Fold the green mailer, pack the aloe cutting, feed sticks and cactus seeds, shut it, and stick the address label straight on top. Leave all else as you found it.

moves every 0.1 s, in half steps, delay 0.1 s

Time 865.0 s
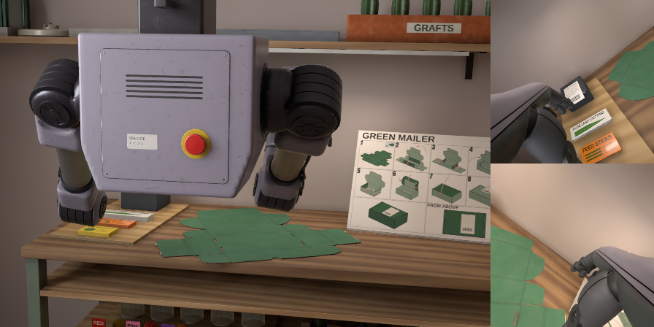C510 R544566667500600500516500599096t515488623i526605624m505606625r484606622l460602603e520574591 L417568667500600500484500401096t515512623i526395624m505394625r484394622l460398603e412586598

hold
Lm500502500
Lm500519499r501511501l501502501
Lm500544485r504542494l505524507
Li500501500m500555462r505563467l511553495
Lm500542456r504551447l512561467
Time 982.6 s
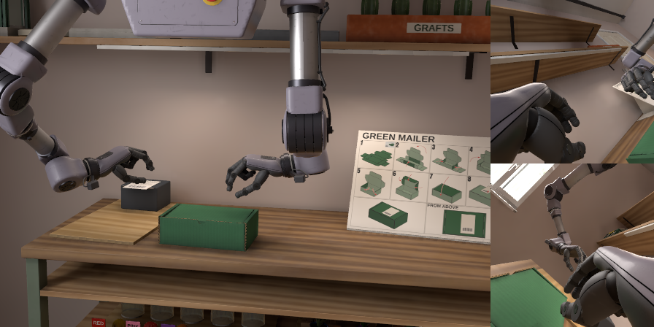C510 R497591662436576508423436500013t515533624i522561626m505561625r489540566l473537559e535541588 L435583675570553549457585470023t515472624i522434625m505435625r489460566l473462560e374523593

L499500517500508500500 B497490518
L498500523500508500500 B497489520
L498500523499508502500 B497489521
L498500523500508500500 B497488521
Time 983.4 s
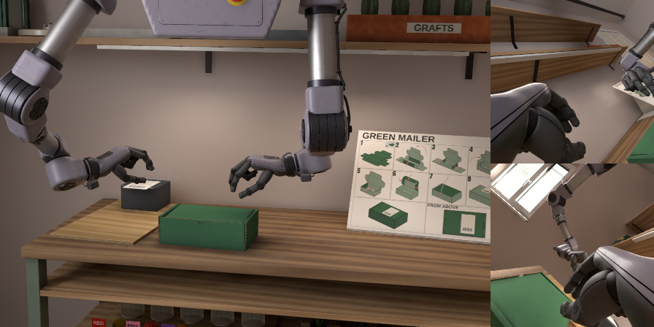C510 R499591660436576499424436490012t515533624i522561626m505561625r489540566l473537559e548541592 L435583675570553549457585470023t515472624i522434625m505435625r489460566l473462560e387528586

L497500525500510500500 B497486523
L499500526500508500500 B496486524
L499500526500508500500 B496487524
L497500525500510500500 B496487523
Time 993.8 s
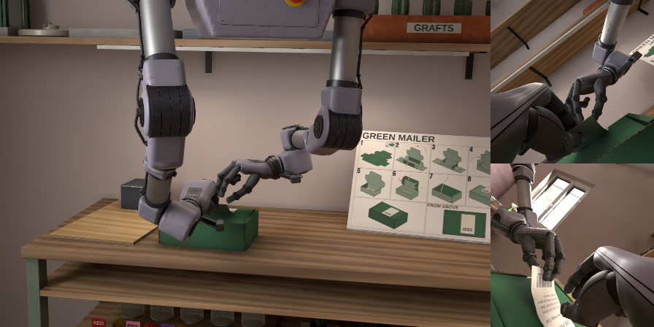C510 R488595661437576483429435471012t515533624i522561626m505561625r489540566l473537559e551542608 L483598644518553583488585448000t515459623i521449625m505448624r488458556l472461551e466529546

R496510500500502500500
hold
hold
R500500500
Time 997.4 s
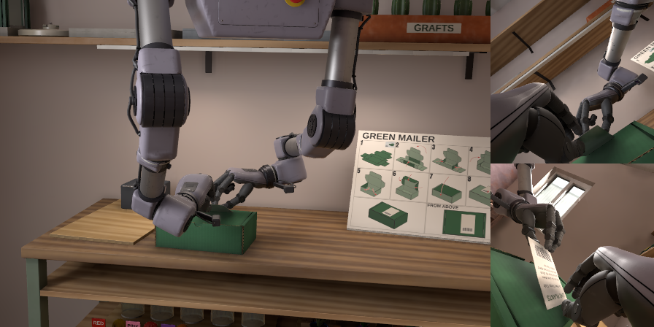C510 R487600661436575484430435472009t516536623i522561626m505561625r489540566l473537559e551542610 L481592636519553583488585448006t515469624i521448625m505449625r489460566l473462559e464523537

Lt501489496i500504498r500500497l500500497
Lt501492497i500504499m500504498r500500497
L503498499i500505499r500500497l500500498
Rt496464503 L502482501m500503499l500500498
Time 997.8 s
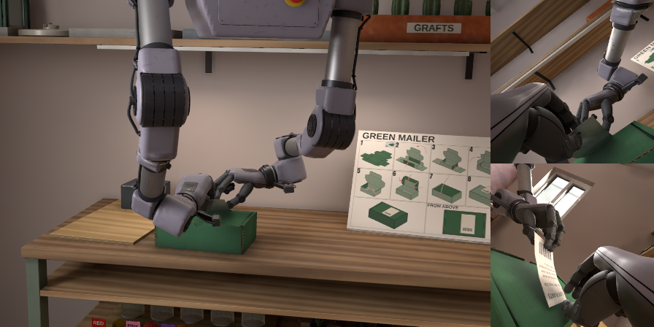C510 R487600660436575484430435472010t515536623i522561626m505561625r489540566l473537559e551542610 L481592636518553583488585448000t516461622i521449624m505450623r489460562l473462557e464523537

L502462501t501492498i500505498m500503499r500499497l500500498
L502452501l500500498
R506514496 L502452501i500505498r500499497l500499498
R520494489t496463501 L502468501t501491497i500506498m500504498r500499498l500499498
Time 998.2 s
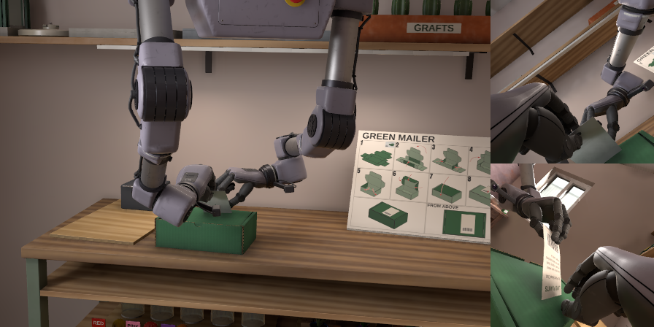C510 R487600661436575484430435472009t516536624i522561626m505561625r489540566l473537559e551542610 L481584636519553583488585448000t516461623i521449624m505450623r488459558l473462554e466518532

R541470481502502496500t497464501 L502486501r500499498l500499498
R570464472t498471500 L507498514m500504499r500499499
R584470465t500486499 L510502531r500499499l500499499
R560480474t501506500 L510502542
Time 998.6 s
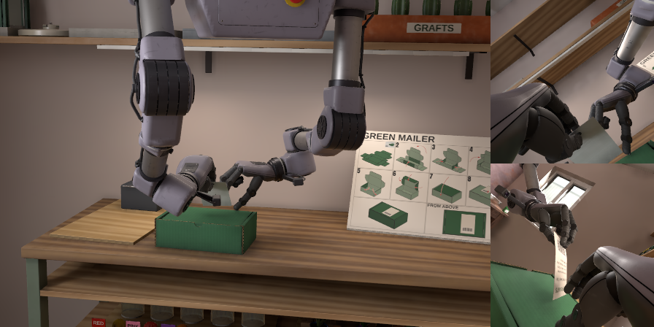C510 R495594657438577485428436472039t512507626i522561626m505561625r489540566l473537559e558542603 L482581637519553583488585448000t516461623i521449624m505450624r488458556l473461552e467518532

R523492488t502525500 L509502539
R501500498t503527499 L502500525500502500500
Rt502520498
Rt501510498
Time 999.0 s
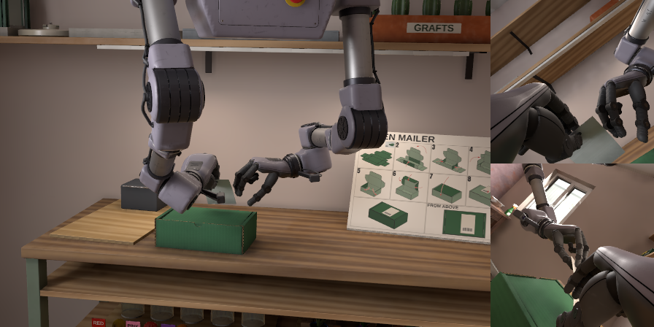C510 R503592654437576485428436472019t514526626i522561626m505561625r489540566l473537559e567541599 L483581645519553583488585449000t516461623i521450624m505451624r488457556l472460551e470521536

hold
Rt500502500
L499510502
L497522501500502500500
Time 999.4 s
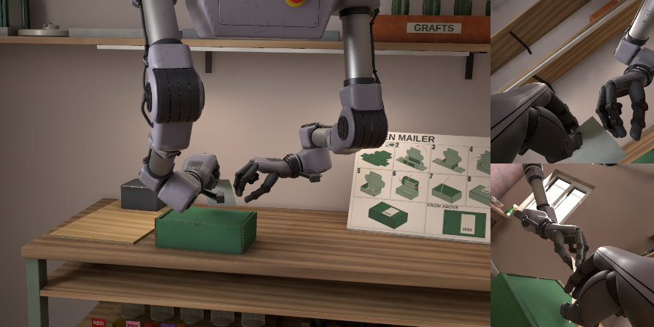C510 R503592654437576485428436472013t515533624i522561626m505561625r489540566l473537559e567541599 L483581645519553583488585449000t516461623i521450624m505451624r488457556l472460551e470521537

L493536490
L492544479500502500500
L493548473
L494550475
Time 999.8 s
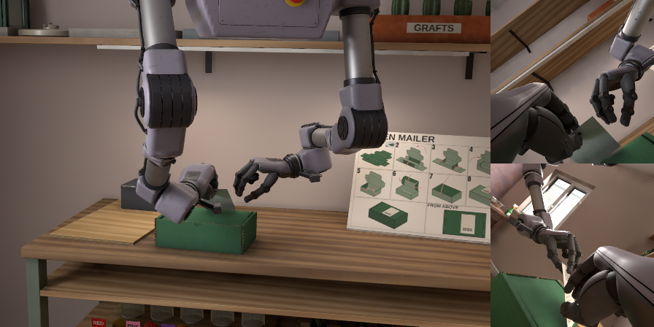C510 R503592654437576485428436472012t515533624i522561626m505561625r489540566l473537559e567541599 L482590642521553582487585449000t516461623i521450624m505451624r488457556l472460551e465525539

R488502501 L495542482
R474504504 L497532488
R457504507 L497520492i499507498m500505498l500499499
R445506510
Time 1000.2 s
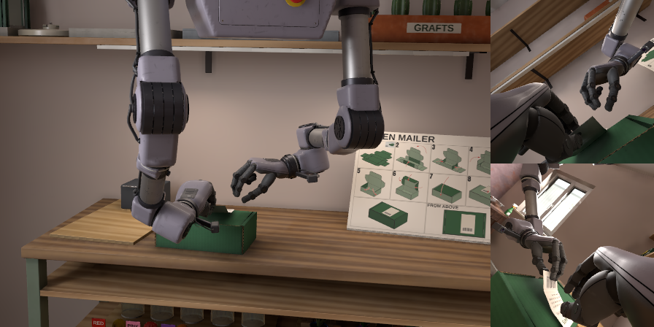C510 R499593654437576485428436472012t515533624i522561626m505561625r489540566l473537559e561541600 L481598639521553582487585449000t516461623i521450624m505451624r488457556l472460551e463528543

R440508511500502500500
R443510510
R460514506 Lt501489497i499507497
R483518503
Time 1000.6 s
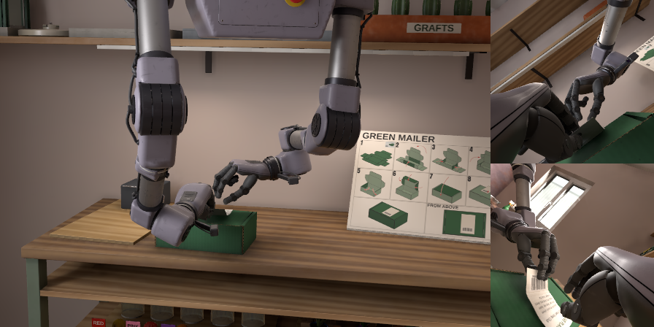C510 R486595656437576485428436473012t515533624i522561626m505561625r489540566l473537559e549541602 L481598638521553582487585449000t515462623i521450625m505451624r488457556l472459550e463527543

R497514503 L502500501
hold
R500500500
hold
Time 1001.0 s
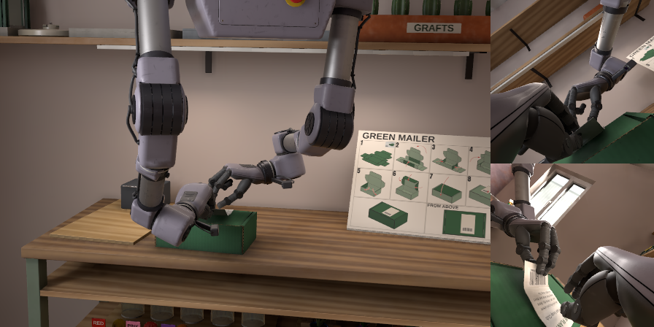C510 R485597657437576485428436473012t515533624i522561626m505561625r489540566l473537559e549541604 L481598638521553582487585449000t515462624i521451625m505451624r488457556l472459550e463527543

hold
L498488504500504500500
L499474508500510500500
L498484504
L497504497
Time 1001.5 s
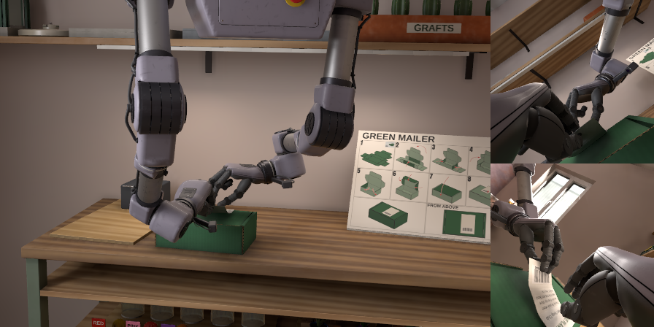C510 R485597657437576485428436473012t515533624i522561626m505561625r489540566l473537559e549541603 L481595639524553582485585449000t515462624i521451625m505451624r488457556l472459550e462527541

L498516495
L499518497
L501512498
L501504498
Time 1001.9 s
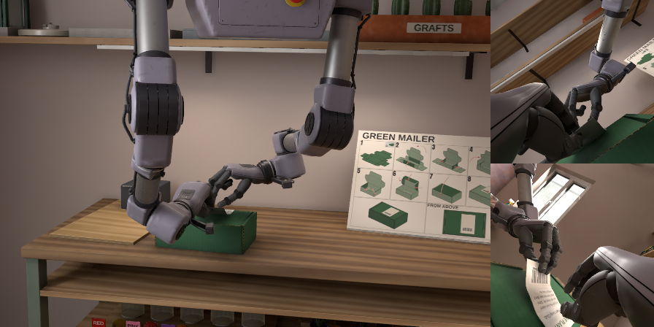C510 R485597657437576485428436473012t515533624i522561626m505561625r489540566l473537559e549541603 L481598639524553581485585449000t515462624i521450625m505451624r488457556l472459550e461528543

hold
hold
R498510486497500507500
R496522474497498512500
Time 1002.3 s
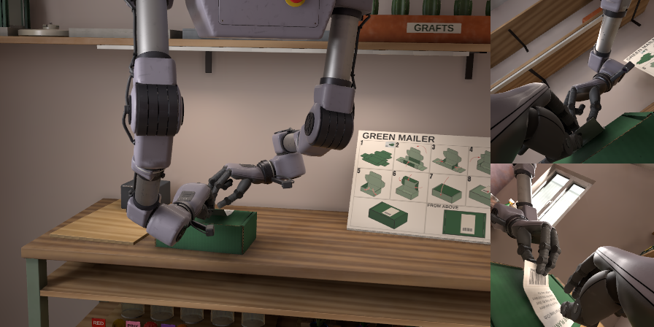C510 R485597656437576485429435473012t515533624i522561626m505561625r489540566l473537559e549541603 L481598638524553581485585449000t515462624i521451625m505451624r488457556l472459550e461528543

R497526481499498508500 L500498500
R498524495 L499496502t501492497i500506498m500503498
Rt500496501 Lt500497499i500502499m500501499
R499510497t500491502 Lt500501500i500499500m500500499
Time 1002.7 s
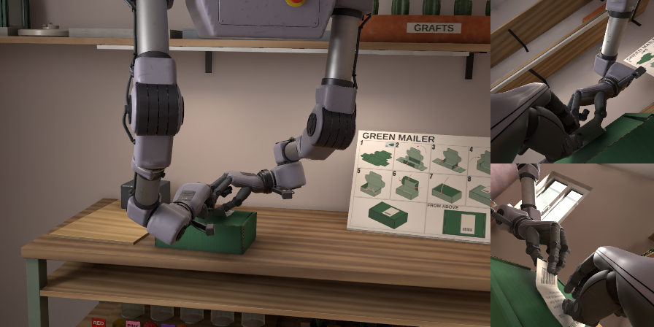C510 R485601653433572483432431473004t515541622i522561626m505561625r489540566l473537559e550542605 L481598639524553581485585449000t515462624i521451625m505451624r488457556l472459550e461528542

Rt500488503 Lm500499500
Rt500486504 Lt500501500i500499500
Rt500484504 Lt500501500i500498500m500499500
Rt499482505 Lt500503500i500496500m500497500
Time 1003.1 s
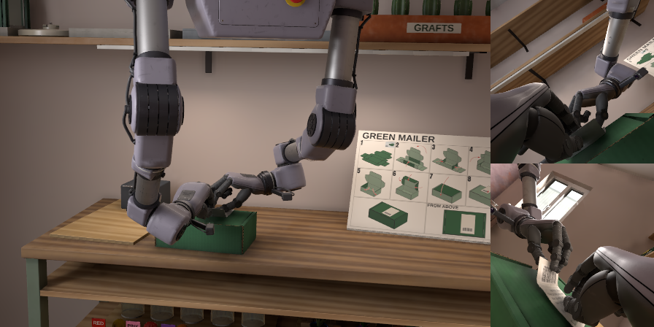C510 R485602654433572484433431473004t516542622i522561626m505561625r489540566l473537559e550542605 L481598639524553581485585449000t515464624i521449625m505450624r488457556l472459550e461528542

Rt499481505 Lt500507500i501491500m500491500r500501503l500501502
Rt499479505 Lt500508500i501491501m500490501r500501505l501502505
Rt499478505 Lt500508500m500492501r500501506l501502506
Rt499476504 Lt500506500r500501506l501502506
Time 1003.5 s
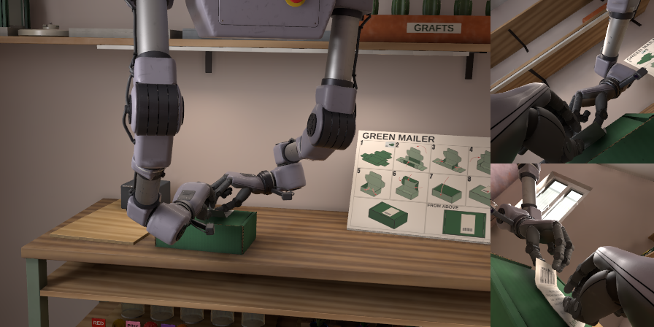C510 R485601653433572484433431473005t516541622i522561626m505561625r489540566l473537559e550542605 L481598639524553581485585449015t515470624i522441625m505441625r488458559l473461554e461528542

Rt499475504 Li500498500r500501505l500501504
Rt499474504 Li500499500r500501504
Rt498472504 L500500496t499500501l500500501
Rt498471504 L498500490l500500501
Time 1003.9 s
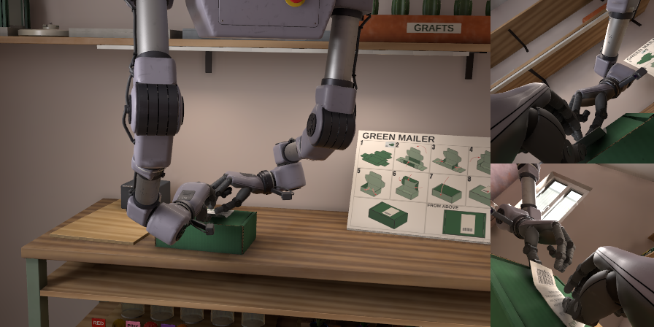C510 R484601654433572483433431473006t516540622i522561626m505561625r489540566l473537559e550542605 L481598639524553581485585449021t516475624i522438625m505439625r489460565l473462559e461528542

Rt498470504 L498500486t499498501
Rt498469504 L497500483t499497500
Rt497468504 L496500480
Rt497467504 L496500480t500497499
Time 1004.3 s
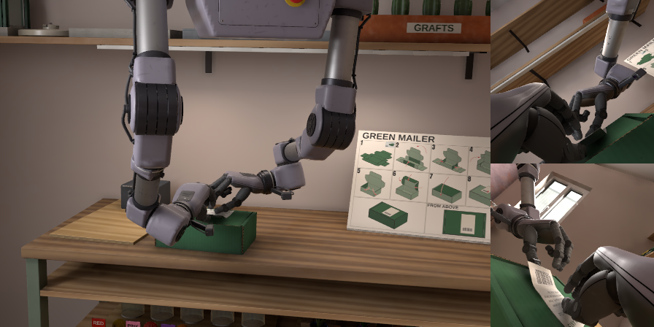C510 R484601654432572483433431473007t517539623i522561626m505561625r489540566l473537559e550542605 L480598637524552582485585450021t515474625i522438626m505439625r489460566l473462559e460527542

Rt496466503 Lt500497499
Rt495465503 Lt500497499
Rt494464502 L500498491t500497499
hold
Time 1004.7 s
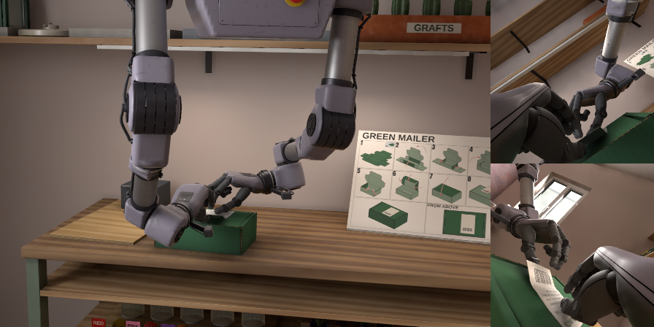C510 R484601653432572483433431474007t518538623i522561626m505561625r489540566l473537559e550542605 L480598636524553582485585450019t515472625i522438626m505439625r489460566l473462559e460527541

Rt493463502 L501498494t500497499
Rt493463502 L502494501
Rt493463502 L502488505
R503514499501500498500t493463502 L502484505
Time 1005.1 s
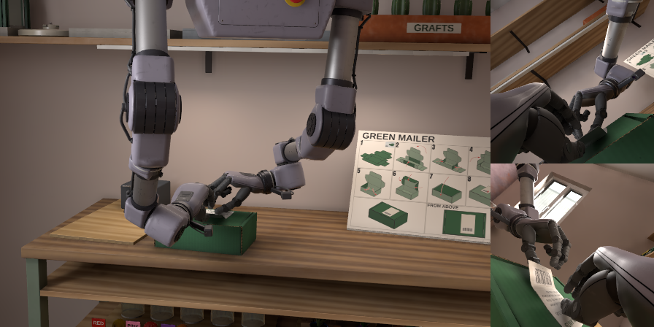C510 R484601653432572483433431474008t517537623i522561626m505561625r489540566l473537559e550542605 L480597636524553581485585449017t515470624i522438626m505439625r489460566l473462559e460526541

Rt493463502 L501484498
L498486490
Rt493463502 L496488485
L495490482
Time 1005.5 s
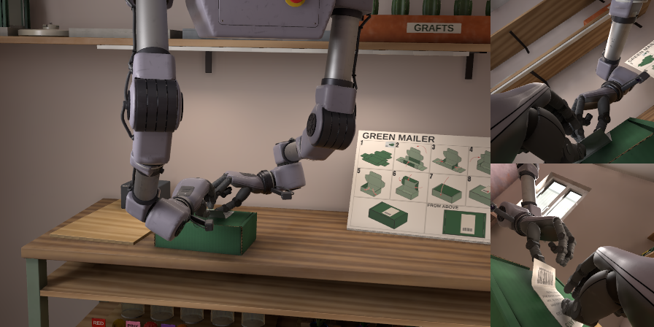C510 R484601653432572483433430474008t516538623i522561626m505561625r489540566l473537559e550542605 L480594637524553581485585449022t515476625i522438626m505439625r489460566l473462559e461525539

Rt492463502 L496490480t500492498
Rt492464502 L497492483t500491498
Lt501490497
hold
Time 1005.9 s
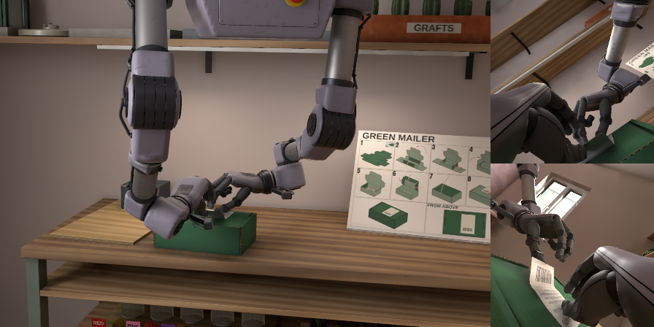C510 R484600653432572483433431474009t515537623i522561626m505561625r489540566l473537559e550542605 L480594635524553582485585450023t514476625i522438626m505439625r489460566l473462559e460524538

Lt501490497
Rt494465502 L498496490t501490498
L498496490t500498500
L499496493t500503502
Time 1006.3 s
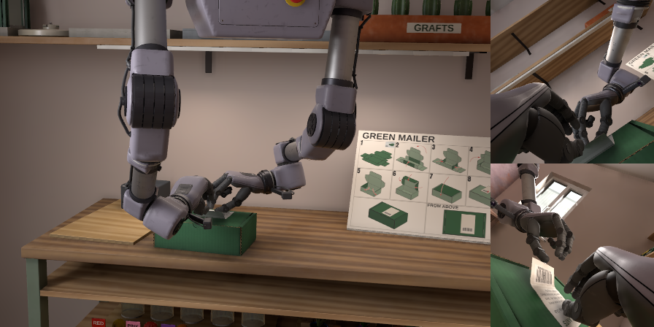C510 R485600653432572483433431474008t514537623i522561626m505561625r489540566l473537559e550542605 L479593634524553581485585449013t515466623i522438626m505439625r489460566l473462559e460523536

Rt496465502 L498498490t500503502
L497498492t500501501
L498498495t500499500
hold
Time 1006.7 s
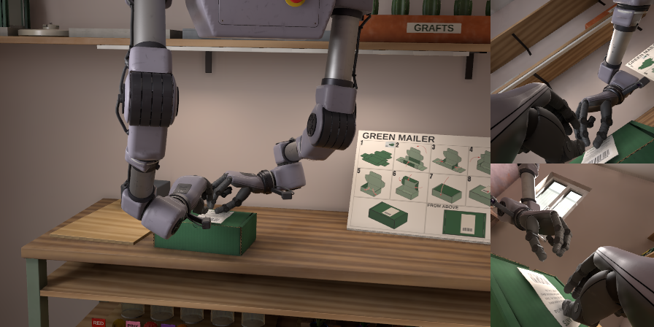C510 R484600653432572483433431474009t515537623i522561626m505561625r489540566l473537559e550542605 L479592632524553581485585449016t515469625i522438626m505439625r489460566l473462559e459522535

Rt496465502
hold
R502510501 L502500505499504502500i500501500
R502490501 L506498520493524506500t500499500m500501500
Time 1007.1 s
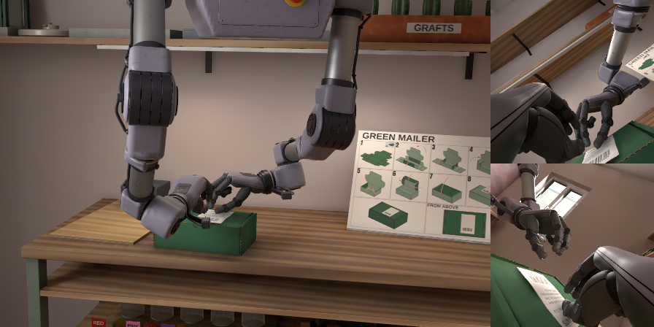C510 R484600653432572483433431474010t515536623i522561626m505561625r489540566l473537559e550542605 L479592632525553581484585449015t515468624i522438626m505439625r489460566l473462559e459523535

R509470500t496466503 L509496539489546510500
R536476494502502496500 L509496548486554511500t500499500
R567492488503504493500t499483500 L509496548484554512500
R583502480501504492500t501493500 L512498547484556512500
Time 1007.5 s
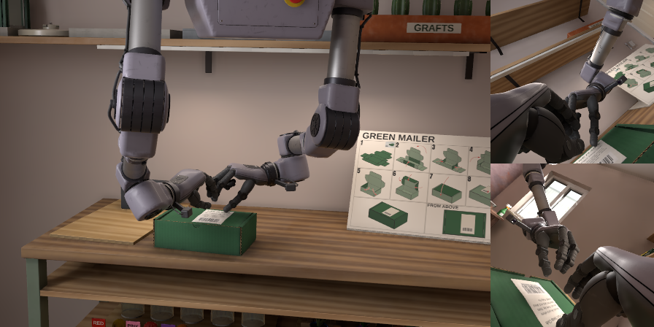C510 R491595652434574485430433474034t511512626i522561626m505561625r489540566l473537559e556541599 L482592641548563561458577453013t515467624i522439626m505440625r489460566l473462559e455528542

R578506482501504494500t502498500 L514500548484554512500
R548516491502502496500t502502500 L514502552485550513500
R519526497t502504500 L515506555486544511500
R501534498t503505500 L516518558490526507500
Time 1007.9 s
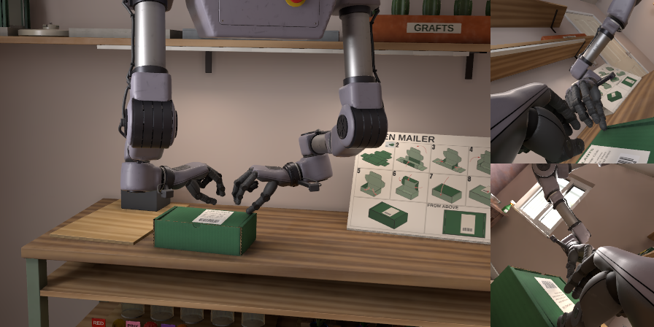C510 R503597650437576488428436474023t512522626i522561626m505561625r489540566l473537559e566540596 L486593651560573533436568465013t515467624i522439626m505440625r489460566l473462559e458537560

R496536494t503503500 L519530555497510503500
R494528493t503498501 L513536530
L501538503
L488526468
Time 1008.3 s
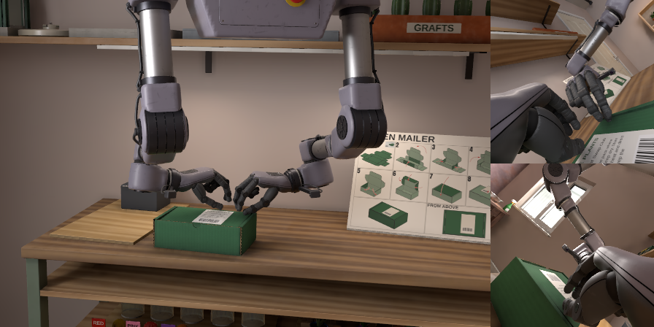C510 R503601650436576487428436474006t515539623i522561626m505561625r489540566l473537559e566540598 L489600659561574530434567467010t515464624i522439626m505440625r489460566l473462559e460541572

Rt502487503 L481512439
Rt501486503 L480506423t500506502
Rt501485503 L478506422t499508502
R497510492t501484504 L478506422t499509502
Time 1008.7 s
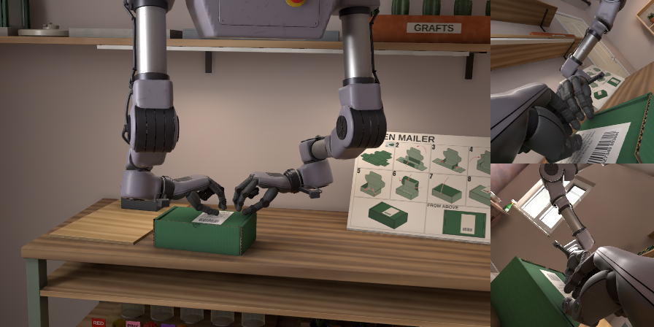C510 R502601651436576487428435474006t516539622i522561626m505561625r489540566l473537559e566540598 L484601646560574530433567467006t515461623i522439626m505440625r489460566l473462559e455538561

Rt501483504 L483504426t499511503
Rt501482504 L509504449t500512503
Rt501481504 L538504480t500513503
Rt501480504 L543502521t500513503
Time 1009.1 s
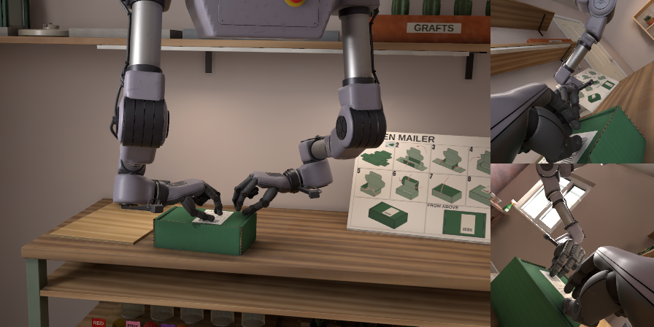C510 R502601650436576487428435474007t516538622i522561626m505561625r489540566l473537559e566540598 L486601636560574530434567467008t515462623i522439626m505440625r489460566l473462559e456535554

Rt501479504 L533502554t500514503
L523502572t499515503
Rt501478504 L521502575t497516503
Rt501477504 L521504575t495516503
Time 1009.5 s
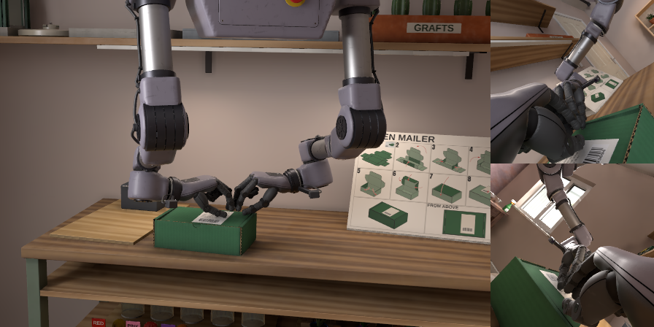C510 R502601650436576488428435474005t516538623i522561626m505557624r489540566l473537559e566540598 L491600649560574529434567467007t519463624i522441625m505441624r489460566l473462559e463538565

Rt500476505 L520504573t494517503m500498501
Rt500475505m500509504 L497504551t493518503i501493502
R499512493499500497500t500474504m500503501 L465506524
Rt500473503m500501500 L445508510t493519502i500499500
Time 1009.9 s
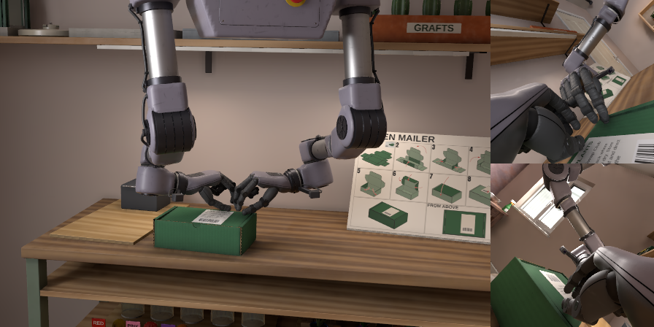C510 R502601650436576487428435475007t516539624i522561626m505562626r489540566l473537559e566540598 L491600661561574529434568467009t517463624i522439626m505440625r489460566l473462559e462541574

Rt500472503m500499500 L443508501
Rt500472503m500499500 L456508471t494520503i500501500
Rt500471503 L471508439t495521503
Rt499471503 L478510418t497521503
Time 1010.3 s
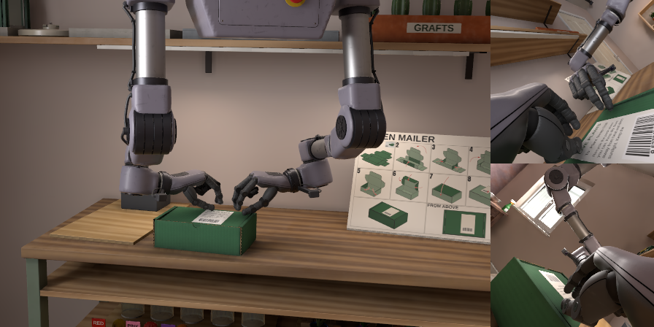C510 R502600651436576487428435475008t517537623i522561626m505561626r489540566l473537559e566540598 L481600656560574530434567467010t511464624i522439626m505440625r489460566l473462559e453541570

Rt498470503 L479512416t499521503
L479512416
Rt498470503 L482512424t501522503
Rt498469503 L489512447t502522503
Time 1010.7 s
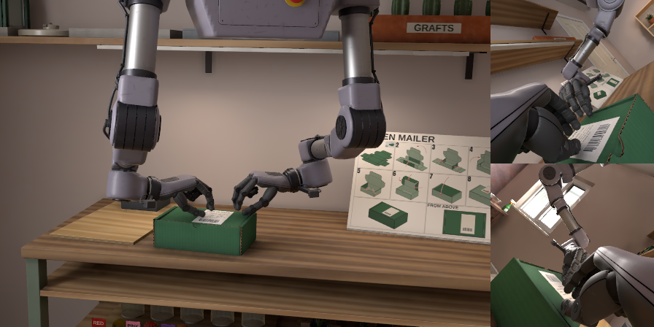C510 R502600650436576487428435475009t516537623i522561626m505561626r489540566l473537559e565540598 L477600641560574530434567468010t511465624i522440626m505440625r489460566l473462559e447536557

Lt503523503
Rt498468503 Lt504523503
Lt505524503
R503508493 L500504489t505524503
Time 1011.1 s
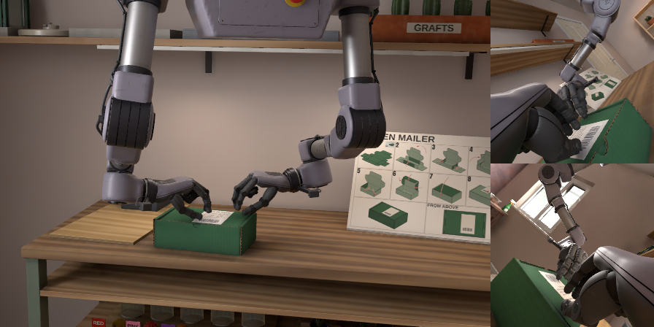C510 R502600650436576487428435475009t516536623i522561626m505561626r489540566l473537559e565540598 L476600639560574531434568468010t512465624i522440626m505440625r489460566l473462559e446535555

R503476493t497467503 L499472488t506524503
R510442493t498466502i500502500m500502500 L492438490t504524502i500498500m500499500
R525424494t499472499i501506500m500506500 L465428495t502517499i500495500m500495500
R537418495t501499499i501509500m500509500 L437436498t498495498i501492500m500492500
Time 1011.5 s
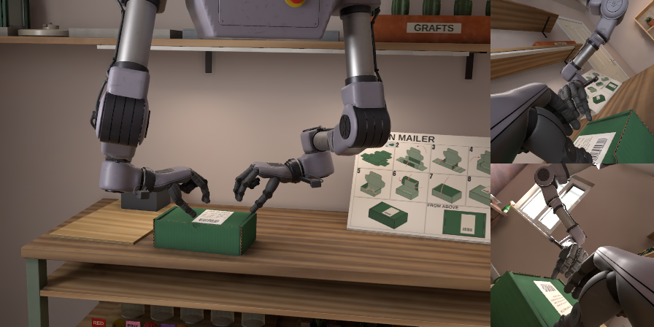C510 R505590649437577487427436475044t514503626i522563626m505563626r489540566l473537559e569539593 L473590637560575529433567467037t518490626i522438626m505438625r489460566l473462559e440532549

R545418492t501513499i501511500m500510500 L424442499t497491498i501490500m500489500
R548424491t501514499i501511500m500511500 L423446496t497493499i501489500m500489500
R540440494t501506499i501511500m500511500 L423446496t499502499i501489500m500489500
R527458494t500500499 L424448499i501491500m500491500
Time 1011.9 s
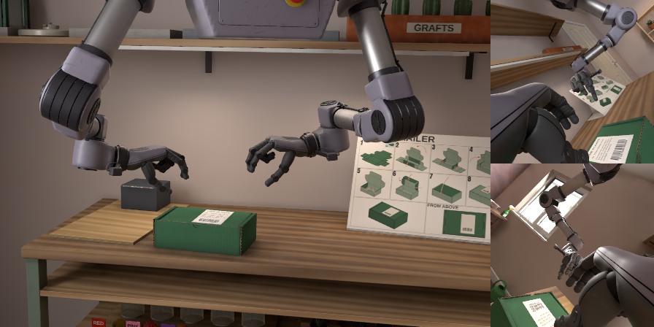C510 R513575648437577487427436475045t515514625i523574626m505574626r489540566l473537559e583534589 L458579637560575529433567467041t515482625i523427626m505426625r489460566l473462559e421525547

R513476495 L435458499m500495500
L454470499
L480484500t500501500
L494494499
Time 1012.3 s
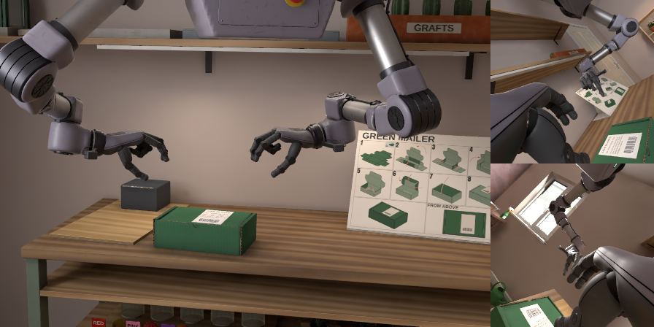C510 R516571647437576487428436475052t515513624i523580626m505580626r489540566l473537559e592531590 L446571637560575530433567467052t515486624i524420626m505420625r489460566l473462559e398510548

hold
hold
hold
hold
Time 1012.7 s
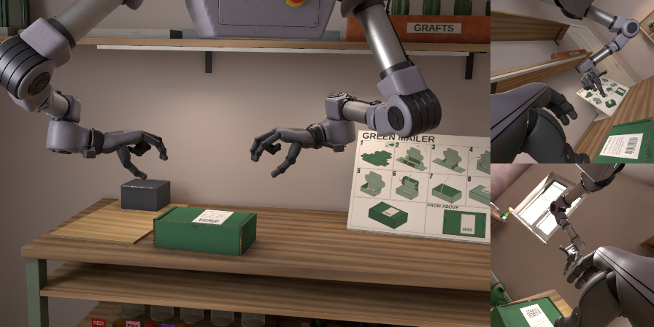C510 R516571647437576487428436475052t515513624i523580626m505580626r489540566l473537559e592531590 L446571637560574530433567467052t515487624i524420626m505420625r489460566l473462559e398510549

hold
hold
hold
hold
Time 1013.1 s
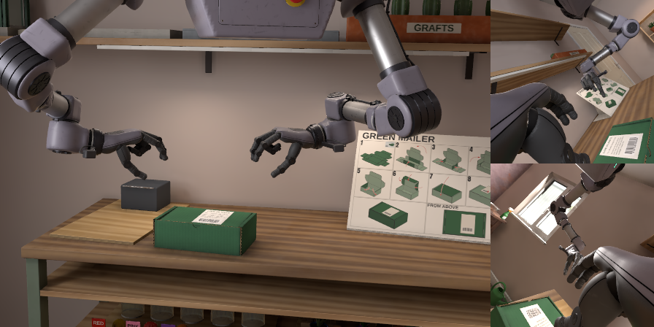C510 R516571647437576487428436475052t515513624i523580626m505580626r489540566l473537559e592531590 L446571637560574530433567467052t515487624i524420626m505420625r489460566l473462559e398510549

hold
hold
hold
hold
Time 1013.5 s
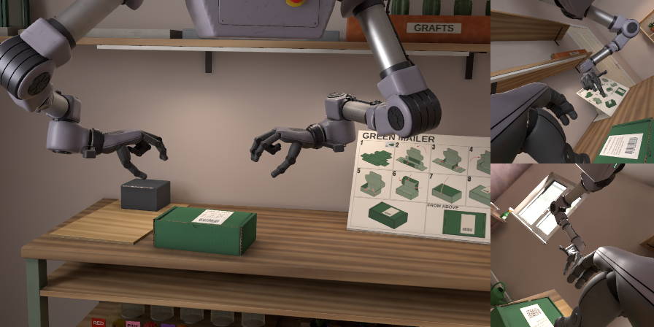C510 R516571647437576487428436475052t515513624i523580626m505580626r489540566l473537559e592531590 L446571637560574530433567467052t515487624i524420626m505420625r489460566l473462559e398510549

done
